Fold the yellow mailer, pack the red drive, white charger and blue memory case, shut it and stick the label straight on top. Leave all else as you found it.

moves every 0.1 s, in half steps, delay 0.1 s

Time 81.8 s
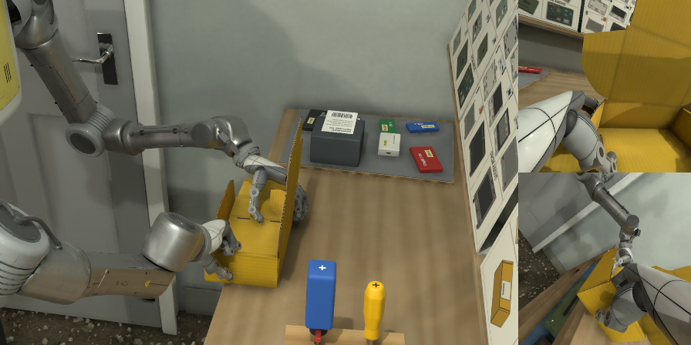C532 R486715501542590512507484598007t517539633i526562635m507562634r489547559e423635401 L509718549502566425400508504063t513486630i526406636m507406636r490457571e399698606

R499536497t500501499i500502500m500502500 L515488513499506487500
R499532497t500498499i500504500m500504500 L517484518500504490500
R499530497t499493500i500508500m500508501r500498505 L518486531499502497500t500498502
R499526497t498487501i500511501m500511501r500496508 L519492544502502504500t501491503
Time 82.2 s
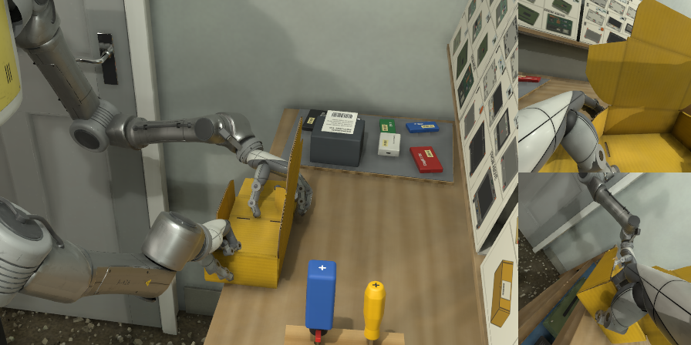C532 R486715501542590511507484598012t516537633i526565635m507565634r489547558e423634401 L512715552505565424402516507080t510502630i526406636m507406636r489456572e401697611

R499522497t497485501i500512500m500512501r500498510 L520496550506502509500t501490503
R499520497t498487500i500512500m500512500r500499515 L520498545512504508500
R501518498501500503500t499492500r500501514 L516500533521508505500
R502516501m500505500r500501512 L514500522529512503500
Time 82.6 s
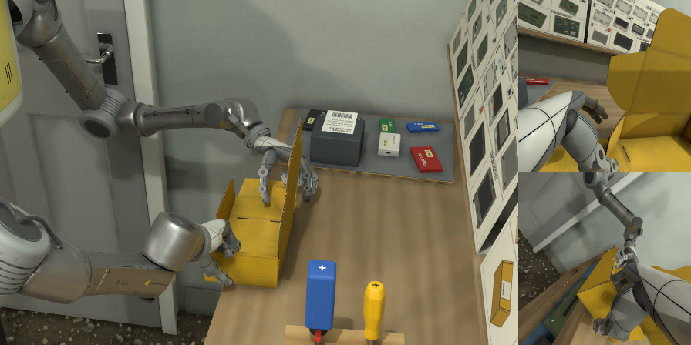C532 R486714501542590511507484598040t514522634i526579635m507579635r489543565e422634400 L515713562501568426401512509071t511493634i526406636m507406636r489456572e405692619

R502514501r500501511 L513500516537514503500t500499500
R502512501r499502509 L513498513539516502500
R500510500 L512498515539516502500
R500504500r499502506 L512498515539516502500
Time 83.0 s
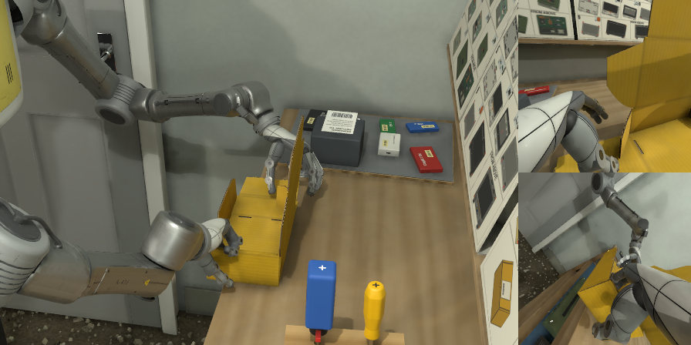C532 R486714501542590512507484598049t513518634i526583635m507584635r489543575e422634400 L518712568494583444402507520070t512492634i526406636m507406636r489456572e414686625

R500490500r500500502 L510498514538516501500
R502474501498500506500r500499501 L509500511533514501500
R503464502497504519500r501499495 L506500506526510501500
R506462502493508532500r501499494 L502500504517506500500
